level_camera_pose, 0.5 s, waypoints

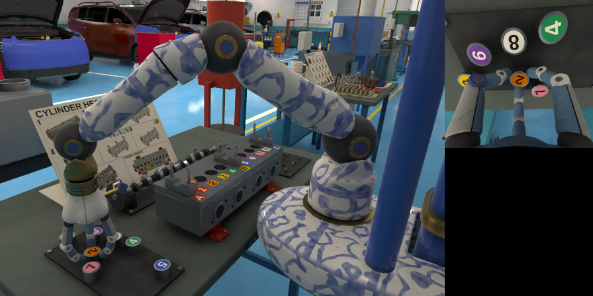R -271 470 576, -1 100 0, 38 0 -92, 32, tips 0 -23 147, 22 13 147, -21 12 148. Base. Camera 507, 1 37 93, 100 -2 0
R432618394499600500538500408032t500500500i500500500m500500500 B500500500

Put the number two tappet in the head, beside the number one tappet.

R432610394500600500537500407015t500512494i486492494m514492493
